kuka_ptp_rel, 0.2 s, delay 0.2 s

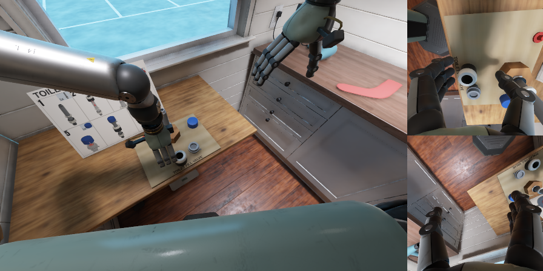R joints -19 147 41 107 -76 51 55, 461 -265 1210, 0 0 -100, 0 100 0, 126, tips 0 -75 145, 23 74 147, 0 74 147, -23 74 147. L joints 117 27 -118 126 -64 11 25, 410 113 944, 0 1 -100, 95 32 1, 79, tips 0 49 145, 23 -47 147, 0 -47 147, -23 -48 147. Torso joints 720. Camera 126 -7 1436, 57 -6 -82, -11 -99 0

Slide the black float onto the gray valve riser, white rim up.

R: PTP_REL {A1 0.01, A2 0.04, A3 0.05, A4 0.03, A5 0.00, A6 0.02, A7 0.07}
L: PTP_REL {A1 -0.60, A2 -2.51, A3 1.09, A4 -1.51, A5 -0.13, A6 0.43, A7 1.35}
L: GRIP(79.0)
